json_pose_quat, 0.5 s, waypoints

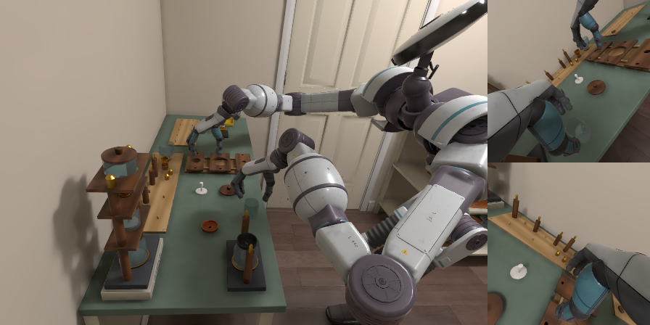R 785 -265 109, -1 0 -100, 100 3 -1, 78, tips 21 9 153, 33 107 155, 9 107 155. L 609 15 90, 0 1 -100, -95 32 0, 65, tips 21 -15 153, 34 -101 155, 9 -101 155. Base. Camera 745 845 679, -10 -87 -49, -99 7 8
{"right": {"position": [0.785, -0.265, 0.109], "rotation": [0.003, -0.695, -0.719, 0.003], "gripper": 0.078, "thumb": [0.021, 0.009, 0.153], "index": [0.033, 0.107, 0.155], "middle": [0.009, 0.107, 0.155]}, "left": {"position": [0.609, 0.015, 0.090], "rotation": [0.004, -0.585, 0.811, 0.003], "gripper": 0.065, "thumb": [0.021, -0.015, 0.153], "index": [0.034, -0.101, 0.155], "middle": [0.009, -0.101, 0.155]}, "base": [0.000, 0.000, 0.000]}

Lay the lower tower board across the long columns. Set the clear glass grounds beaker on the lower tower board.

{"right": {"position": [0.825, -0.337, 0.059], "rotation": [0.000, -0.708, -0.706, 0.004], "thumb": [0.021, 0.008, 0.153]}, "left": {"position": [0.609, 0.015, 0.089], "middle": [0.009, -0.100, 0.155]}}
